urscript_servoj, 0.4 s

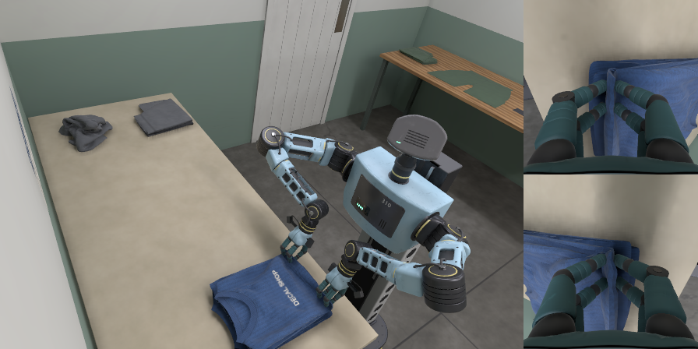R joints 102 40 -119 140 57 -74 -74, 356 -109 62, 36 1 -93, -93 -1 -36, 5, tips 19 -12 128, 19 10 129, -19 12 130, -19 -10 128. L joints 115 28 -129 138 -116 63 115, 354 94 63, 35 0 -94, 94 0 35, 5, tips 18 11 129, 19 -10 129, -19 -11 129, -19 10 129. Torso joints 660. Base. Camera 1015 468 1148, -49 -60 -64, -83 55 12
servoj([1.7729, 0.7050, -2.0762, 2.4448, 0.9993, -1.2899, -1.2980]) # right
rq_move(243) # right
set_thumb([0.019, -0.012, 0.128]) # right
set_index([0.019, 0.010, 0.129]) # right
set_middle([-0.019, 0.012, 0.130]) # right
set_ring([-0.019, -0.010, 0.128]) # right
servoj([2.0140, 0.4862, -2.2478, 2.4125, -2.0279, 1.1083, 2.0141]) # left
rq_move(244) # left
set_thumb([0.018, 0.011, 0.129]) # left
set_index([0.019, -0.010, 0.129]) # left
set_middle([-0.019, -0.011, 0.129]) # left
set_ring([-0.019, 0.010, 0.129]) # left
set_torso([0.660])
set_base([0.000, 0.000, 0.0000])

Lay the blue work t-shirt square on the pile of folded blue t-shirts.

servoj([1.7780, 0.7103, -2.0539, 2.4164, 1.0982, -1.2716, -1.3578]) # right
rq_move(170) # right
set_thumb([0.018, -0.026, 0.131]) # right
set_index([0.019, 0.026, 0.131]) # right
set_middle([-0.019, 0.025, 0.131]) # right
set_ring([-0.019, -0.027, 0.132]) # right
servoj([2.0158, 0.5092, -2.2335, 2.3889, -1.9363, 1.0803, 1.9367]) # left
rq_move(174) # left
set_thumb([0.019, 0.026, 0.131]) # left
set_index([0.019, -0.026, 0.131]) # left
set_middle([-0.019, -0.026, 0.131]) # left
set_ring([-0.019, 0.026, 0.131]) # left
